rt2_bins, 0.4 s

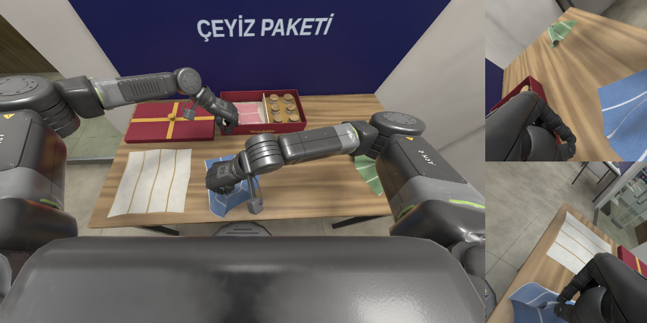R 229 61 134, 0 0 -100, 1 100 0, 0, tips 15 39 125, 17 51 126, 6 45 63, -10 43 56, -22 42 51. L 467 55 135, 0 0 -100, 1 100 0, 0, tips 12 -39 124, 18 -49 125, 6 -43 71, -10 -40 64, -22 -39 57. Base. Head 0 60. Camera 65 1 617, 49 0 -87, 0 -100 0

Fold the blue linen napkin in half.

0 128 132 144 128 128 128 255 128 128 128 128 128 128 128 128 128 128 128 128 128 128 128 128 132 144 128 128 128 255 127 127 128 128 129 128 128 128 127 128 128 128 128 128 128 128 128 128 128 128
